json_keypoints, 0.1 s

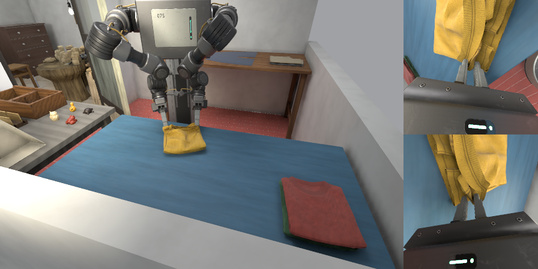R 447 -52 45, 57 18 -80, 81 8 59, 15. L 434 91 45, 59 -7 -80, -81 -8 -59, 15. Base. Camera 1277 84 527, -84 3 -54, 4 100 -1
{"right": {"points": [379.1, -73.7, 141.6, 432.9, -53.1, 34.8, 461.4, -50.4, 55.6]}, "left": {"points": [363.4, 99.5, 141.3, 420.5, 89.5, 34.8, 448.4, 92.2, 55.1]}, "base": [0.0, 0.0, 0.000]}

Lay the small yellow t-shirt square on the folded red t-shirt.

{"right": {"points": [370.8, -73.3, 145.2, 419.7, -54.0, 35.9, 449.1, -51.0, 55.3]}, "left": {"points": [353.4, 98.0, 145.3, 405.3, 88.0, 36.2, 434.1, 90.6, 55.1]}, "base": [-0.1, 0.0, 0.000]}
